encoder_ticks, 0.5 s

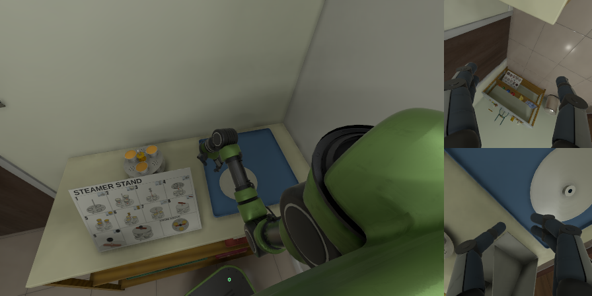R joints 12 6 108 27 -84 140, 535 -264 121, -1 0 -100, -84 -54 1, 41, tips 0 -29 145, 12 29 147, -12 29 146. L joints 35 20 96 -25 -110 -44, 530 583 169, 50 30 -81, -87 19 -46, 126, tips 0 75 145, 12 -74 147, -12 -74 147. Torso joints 709. Base. Head -33 51. Camera 97 -40 869, 52 -34 -78, -54 -84 0
2180,2114,3278,2351,1090,3641,41,0,-29,145,12,29,147,-12,29,146,2448,2272,3138,1767,797,1550,126,0,75,145,12,-74,147,-12,-74,147,709,0,0,2048,1672,2633

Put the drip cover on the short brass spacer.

2380,2011,3304,2443,1064,3440,41,0,-29,145,12,28,147,-12,29,146,2447,2273,3137,1767,798,1551,126,0,75,145,12,-74,147,-12,-74,147,709,0,0,2048,1671,2633
